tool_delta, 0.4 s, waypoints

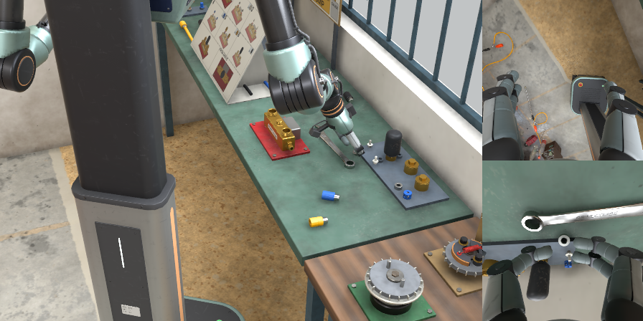R 289 1013 1443, 45 88 15, -31 0 95, 28, tips 0 -23 129, 12 22 130, -12 21 130. L -419 848 1616, -2 97 26, 96 8 -25, 126, tips 0 75 145, 12 -74 147, -12 -74 147. Base. Camera 1043, -1 59 81, 100 1 0

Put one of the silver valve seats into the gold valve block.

R502501518500485499499t500500500i500500500m500501500 L500500500 B500500500
